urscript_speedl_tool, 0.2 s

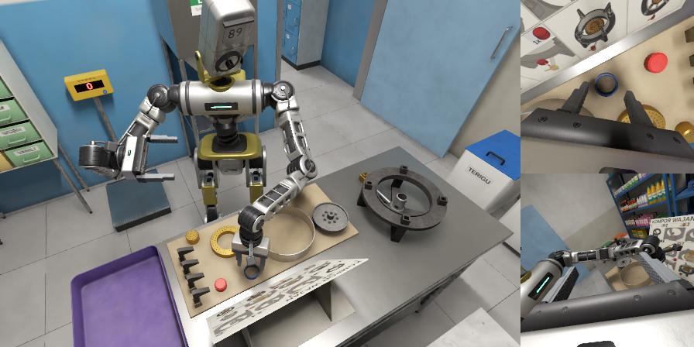R -250 544 599, 99 10 9, 6 28 -96, 110. L -36 877 453, -3 99 -14, -98 0 21, 64. Base. Camera 946, 0 71 70, 100 1 0

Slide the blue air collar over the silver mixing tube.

speedl(in_tool([0.000, 0.000, 0.000, 0.00, 0.00, 0.00]), a=5) # right
rq_move(0) # right
speedl(in_tool([-0.010, -0.004, 0.049, 0.00, 0.00, 0.00]), a=5) # left
rq_move(106) # left
set_base([0.000, 0.000, 0.00])
